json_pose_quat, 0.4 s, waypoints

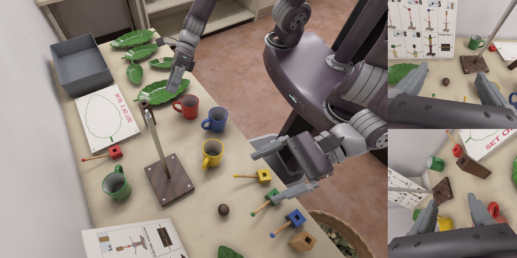R 538 -85 174, 56 56 -61, 6 -76 -64, 60. L 402 316 237, 87 -3 -50, -3 -100 0, 94. Base. Camera 601 446 694, -14 -55 -82, -96 29 -2
{"right": {"position": [0.538, -0.085, 0.174], "rotation": [0.336, -0.895, 0.075, -0.284], "gripper": 0.060}, "left": {"position": [0.402, 0.316, 0.237], "rotation": [0.008, 0.865, -0.013, 0.501], "gripper": 0.094}, "base": [0.000, 0.000, 0.000]}

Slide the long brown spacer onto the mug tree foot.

{"right": {"position": [0.551, -0.092, 0.161], "rotation": [0.363, -0.873, 0.250, -0.209]}}
